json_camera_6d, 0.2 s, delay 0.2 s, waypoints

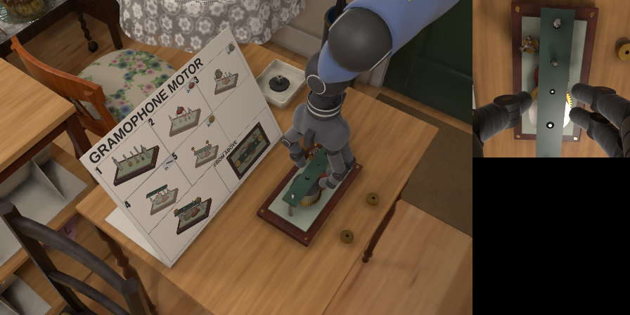R 162 21 941, 5 60 80, 80 46 -39, 43, tips 0 -33 177, 15 32 178, -15 33 178. Base. Camera 882, -4 -58 -81
{"arm": {"position": [0.162, 0.021, 0.941], "rotation": [0.602, -0.657, 0.453, 0.797, 0.459, -0.393], "gripper": 0.043, "thumb": [0.000, -0.033, 0.177], "index": [0.015, 0.032, 0.178], "middle": [-0.015, 0.033, 0.178]}, "base": [0.000, 0.000, 0.000]}

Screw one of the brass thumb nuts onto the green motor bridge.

{"arm": {"position": [0.161, 0.014, 0.933], "rotation": [0.602, -0.657, 0.453, 0.797, 0.459, -0.393], "gripper": 0.044, "thumb": [0.000, -0.034, 0.177], "index": [0.015, 0.032, 0.178], "middle": [-0.015, 0.033, 0.178]}, "base": [0.000, 0.000, 0.000]}
